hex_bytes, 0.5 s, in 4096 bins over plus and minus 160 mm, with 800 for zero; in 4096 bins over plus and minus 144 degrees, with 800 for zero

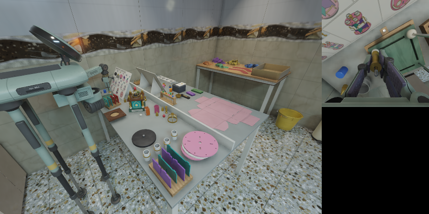R -606 571 1396, 0 100 0, 13 0 -99, 18. Base. Camera 663, -2 51 86, 100 4 0

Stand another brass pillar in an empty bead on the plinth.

80080180B800800800B7F800800800
